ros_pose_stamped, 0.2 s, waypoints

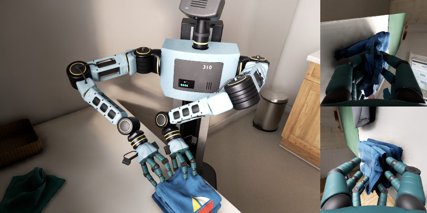R 487 -89 84, 54 65 -54, -35 -40 -84, 53, tips 18 -35 131, 19 35 131, -19 35 131, -19 -35 131. L 446 1 73, 70 47 -53, 43 31 85, 14, tips 18 16 131, 19 -14 131, -19 -14 131, -19 14 131. Base. Camera 1034 -28 759, -82 -11 -56, -15 99 3
right_pose: {position: {x: 0.4865, y: -0.0890, z: 0.0842}, orientation: {x: -0.822, y: 0.303, z: -0.161, w: 0.454}}
right_gripper: {position: 0.0534}
right_thumb: {thumb_x: 0.0184, thumb_y: -0.0349, thumb_z: 0.1313}
right_index: {index_x: 0.0186, index_y: 0.0347, index_z: 0.1312}
right_middle: {middle_x: -0.0186, middle_y: 0.0347, middle_z: 0.1313}
right_ring: {ring_x: -0.0186, ring_y: -0.0348, ring_z: 0.1311}
left_pose: {position: {x: 0.4459, y: 0.0006, z: 0.0725}, orientation: {x: 0.406, y: 0.775, z: 0.426, w: 0.231}}
left_gripper: {position: 0.0136}
left_thumb: {thumb_x: 0.0183, thumb_y: 0.0158, thumb_z: 0.1311}
left_index: {index_x: 0.0186, index_y: -0.0140, index_z: 0.1306}
left_middle: {middle_x: -0.0186, middle_y: -0.0139, middle_z: 0.1305}
left_ring: {ring_x: -0.0186, ring_y: 0.0142, ring_z: 0.1308}
base: {forward: 0.0000, left: 0.0000, turn_left: 0.000}

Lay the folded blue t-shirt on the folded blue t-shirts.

right_pose: {position: {x: 0.4779, y: -0.0984, z: 0.0822}, orientation: {x: -0.824, y: 0.303, z: -0.161, w: 0.450}}
right_gripper: {position: 0.0538}
right_thumb: {thumb_x: 0.0184, thumb_y: -0.0344, thumb_z: 0.1313}
right_index: {index_x: 0.0186, index_y: 0.0344, index_z: 0.1312}
right_middle: {middle_x: -0.0186, middle_y: 0.0344, middle_z: 0.1313}
right_ring: {ring_x: -0.0186, ring_y: -0.0345, ring_z: 0.1311}
left_pose: {position: {x: 0.4479, y: 0.0009, z: 0.0745}, orientation: {x: 0.407, y: 0.774, z: 0.425, w: 0.232}}
left_gripper: {position: 0.0302}
left_thumb: {thumb_x: 0.0183, thumb_y: 0.0230, thumb_z: 0.1315}
left_index: {index_x: 0.0186, index_y: -0.0233, index_z: 0.1311}
left_middle: {middle_x: -0.0186, middle_y: -0.0232, middle_z: 0.1310}
left_ring: {ring_x: -0.0186, ring_y: 0.0225, ring_z: 0.1313}
base: {forward: 0.0003, left: -0.0005, turn_left: 0.000}
